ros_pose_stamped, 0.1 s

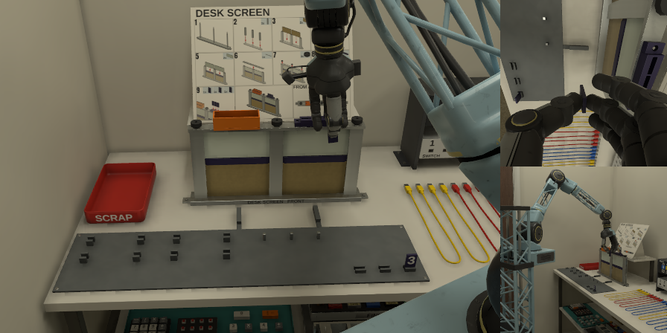R 700 -177 260, 3 -15 -99, 90 -43 9, 0, tips 0 -13 176, 30 19 178, 0 11 178, -30 19 178. Base. Camera -116 449 761, 76 -39 -52, -46 -89 -1
pose: {position: {x: 0.6997, y: -0.1770, z: 0.2602}, orientation: {x: 0.845, y: 0.529, z: -0.028, w: 0.073}}
gripper: {position: 0.0005}
thumb: {thumb_x: 0.0000, thumb_y: -0.0128, thumb_z: 0.1757}
index: {index_x: 0.0303, index_y: 0.0191, index_z: 0.1780}
middle: {middle_x: 0.0000, middle_y: 0.0109, middle_z: 0.1781}
ring: {ring_x: -0.0303, ring_y: 0.0189, ring_z: 0.1784}
base: {forward: 0.0000, left: 0.0000, turn_left: 0.000}

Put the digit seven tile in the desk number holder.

pose: {position: {x: 0.7466, y: -0.1857, z: 0.2861}, orientation: {x: 0.844, y: 0.529, z: -0.035, w: 0.082}}
thumb: {thumb_x: 0.0000, thumb_y: -0.0081, thumb_z: 0.1737}
index: {index_x: 0.0303, index_y: 0.0199, index_z: 0.1781}
middle: {middle_x: 0.0000, middle_y: 0.0032, middle_z: 0.1748}
ring: {ring_x: -0.0303, ring_y: 0.0182, ring_z: 0.1780}
